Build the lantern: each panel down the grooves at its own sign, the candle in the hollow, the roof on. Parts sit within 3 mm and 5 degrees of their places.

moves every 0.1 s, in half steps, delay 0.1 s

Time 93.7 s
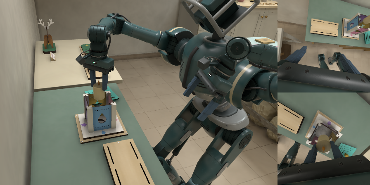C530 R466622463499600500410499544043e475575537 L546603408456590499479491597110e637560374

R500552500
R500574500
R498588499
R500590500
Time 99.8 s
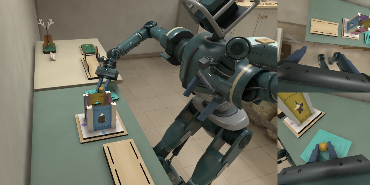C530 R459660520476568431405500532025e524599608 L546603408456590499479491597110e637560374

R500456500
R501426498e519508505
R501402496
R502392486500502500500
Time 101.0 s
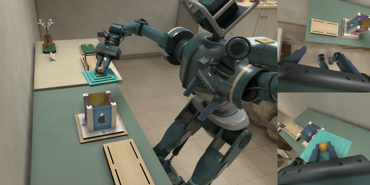C530 R461619492469568434409500542025e507595600 L546603408456590499479491597110e637560374

R513498389498510499500
R511498395500510500500
R510504407500508500500
R506508427
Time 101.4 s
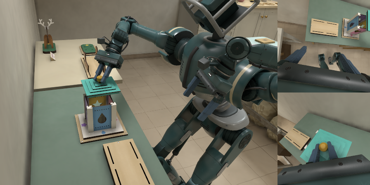C530 R464619470465568436412500548025e489588583 L546603408456590499479491597110e637560374

R506512450
R503512474
R503510490
R500506500
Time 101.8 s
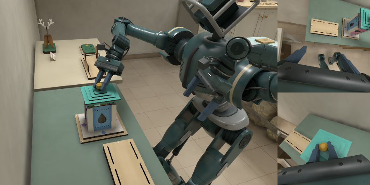C530 R465622460464568436413500549025e481587571 L546603408456590499479491597110e637560374

hold
hold
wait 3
R498504499
R495510496500502500500
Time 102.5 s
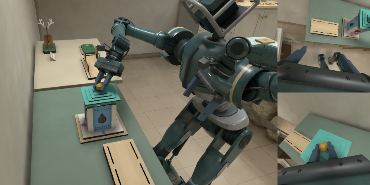C530 R465623461464568436413500549025e481588571 L546603408456590499479491597110e637560374

R497514497
R498512499
R500512500
R500512500
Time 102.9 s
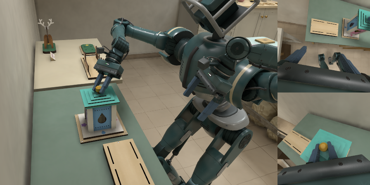C530 R464625460463568436413500550025e481589571 L546603408456590499479491597110e637560374

R500514500
R500514500
R501510502
R502506501
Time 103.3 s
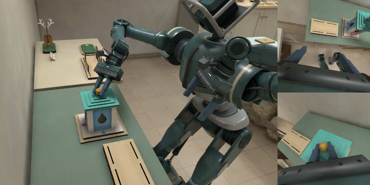C530 R464628460463568436413500550025e481590571 L546603408456590499479491597110e637560374

hold
hold
R500502500
hold
hold
R500502500500500500525
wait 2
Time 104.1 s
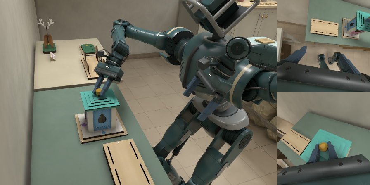C530 R464628460463568437413499550031e481590571 L546603408456590499479491597110e637560374

hold
R500500500
hold
R501484502500500500540
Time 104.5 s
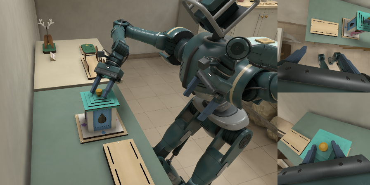C530 R464628460463568437413499550050e481590571 L546603408456590499479491597110e637560374

R504454507e507474506
R501428525
R493422548
R482432572
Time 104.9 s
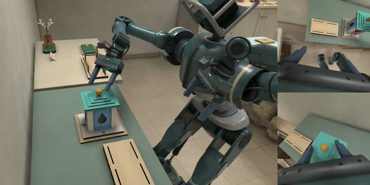C530 R464618464463568437413499550077e482586573 L546603408456590499479491597110e637560374

R473448588
R470462589
R471470579
R480480555
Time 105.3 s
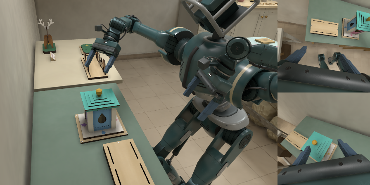C530 R459608481463568436413499550090e492588587 L546603408456590499479491597110e637560374

R490492526
hold
hold
hold
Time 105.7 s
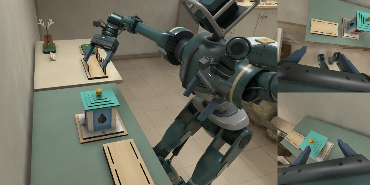C530 R457606487463568437413499550090e497589591 L546603408456590499479491597110e637560374

hold
hold
hold
hold
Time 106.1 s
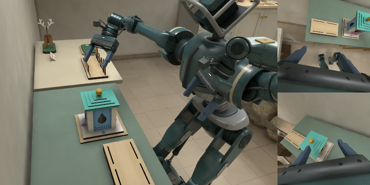C530 R457606487463568437413499550090e497589591 L546603408456590499479491597110e637560374

hold
hold
hold
hold
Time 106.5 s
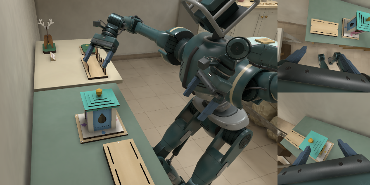C530 R457606487463568437413499550090e496589591 L546603408456590499479491597110e637560374

done
